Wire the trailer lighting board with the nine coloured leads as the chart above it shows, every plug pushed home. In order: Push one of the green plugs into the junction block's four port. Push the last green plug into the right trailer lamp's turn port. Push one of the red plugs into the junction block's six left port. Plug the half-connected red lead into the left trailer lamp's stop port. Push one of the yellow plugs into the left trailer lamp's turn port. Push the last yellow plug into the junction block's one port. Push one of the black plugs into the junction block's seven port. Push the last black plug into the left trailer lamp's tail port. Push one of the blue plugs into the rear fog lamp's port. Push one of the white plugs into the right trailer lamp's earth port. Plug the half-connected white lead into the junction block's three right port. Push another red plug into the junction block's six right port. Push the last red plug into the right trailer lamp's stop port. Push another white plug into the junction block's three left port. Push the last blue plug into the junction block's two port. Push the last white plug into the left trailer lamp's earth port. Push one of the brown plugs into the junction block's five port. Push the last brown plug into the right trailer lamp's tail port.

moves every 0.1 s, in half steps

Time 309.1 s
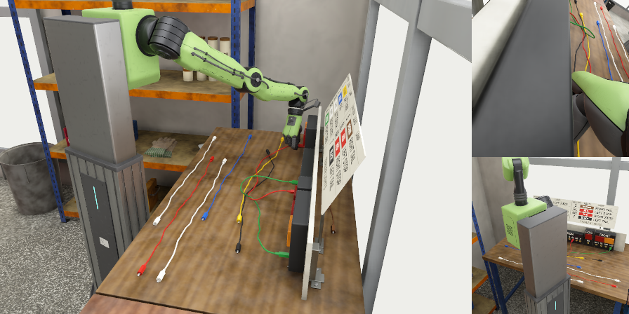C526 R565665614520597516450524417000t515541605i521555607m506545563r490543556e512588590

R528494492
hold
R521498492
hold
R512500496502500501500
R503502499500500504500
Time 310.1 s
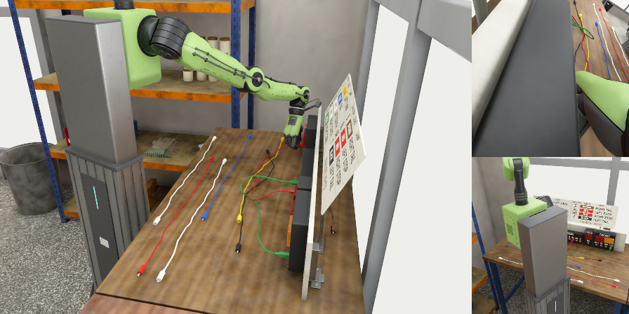C526 R564665613518597515449522417000t516537605i519557607m506544569r490541562e512587591

R500500500t503494501i499506501m500500506r500499505
R502500501i499502500
R500500500500498500500t502494501i499502500
R499494502500494500500
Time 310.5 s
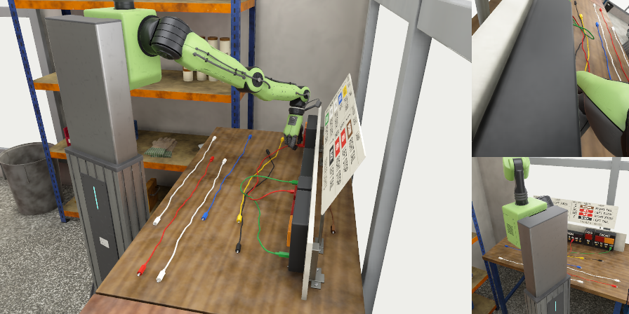C526 R564665614517597515450522416007t518530607i518562608m507543574r490540566e512587591

R496486502499490502500t500498500i500501500
R495478501500482500500t499501500
R492474498502474497500t499502500
R490476489504468493500
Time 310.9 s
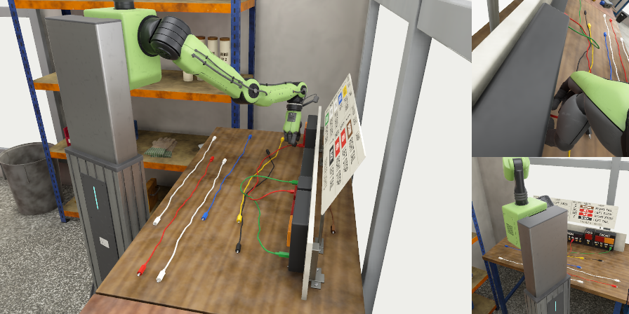C526 R563660614516597519464524410007t518530607i518562608m507543574r490540566e508596585

R487480483506464490500
R482484473507460485500
R477486465506458483500
R470486456504452481500
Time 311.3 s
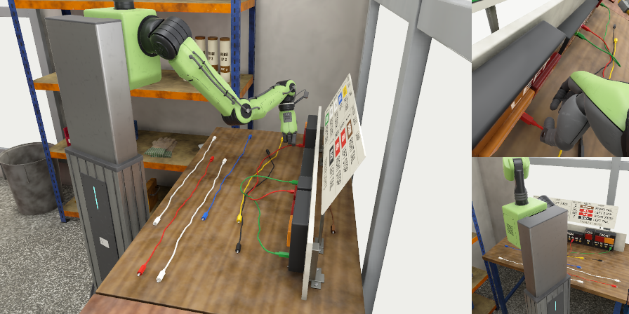C526 R559657608519594528494530405007t518531607i518562608m507543574r490540566e501610569

R463486452502446480500
R459486447500444481500
R458486449497442482500
R466486456493444484500
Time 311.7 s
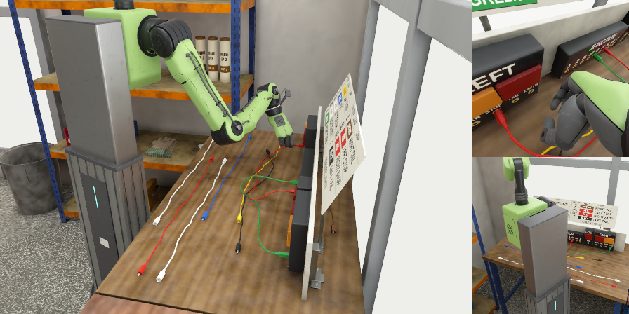C526 R550654597518592535538527411007t518531607i518562608m507543574r490540566e493618545

R472488465492448486500
R482494480495458490500
R492498490494470494500
R498498496
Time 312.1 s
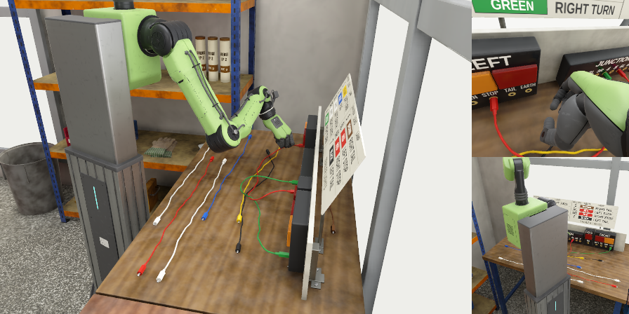C526 R547652592514592536562520424007t518531607i518562608m507543574r490540566e490618531

R500498500500496500500
R499500502
R500500500500500500500
B500500501
R500500500 B500500509
